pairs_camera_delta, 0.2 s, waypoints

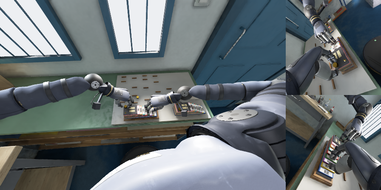R 48 95 587, -34 55 76, -94 -15 -31, 15, tips 15 32 124, 24 62 125, 6 62 125, -10 40 66, -21 39 59. L -105 63 560, -1 57 82, -99 8 -7, 25, tips 15 -27 124, 24 -66 125, 6 -67 125, -10 -39 63, -21 -39 58. Base. Head -23 55. Camera 597, 0 -58 -82

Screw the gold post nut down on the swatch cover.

R: position x=-1 y=+3 z=+3 rotation rx=-0.2 ry=+0.3 rz=-0.3 grip=+5 thumb thumb_x=+0 thumb_y=-1 thumb_z=+1 index index_x=-1 index_y=+0 index_z=+0 middle middle_x=+0 middle_y=+10 middle_z=+3 ring ring_x=+0 ring_y=+0 ring_z=+0 little little_x=+0 little_y=+0 little_z=+0 | L: position x=+1 y=+0 z=+0 rotation rx=+0.2 ry=-9.6 rz=-14.2 grip=-1 thumb thumb_x=+0 thumb_y=+0 thumb_z=+0 index index_x=+0 index_y=+0 index_z=+0 middle middle_x=+0 middle_y=+1 middle_z=+0 ring ring_x=+0 ring_y=+0 ring_z=+1 little little_x=+0 little_y=+0 little_z=+2 | base forward=+0 left=+0 turn_left=+0.0
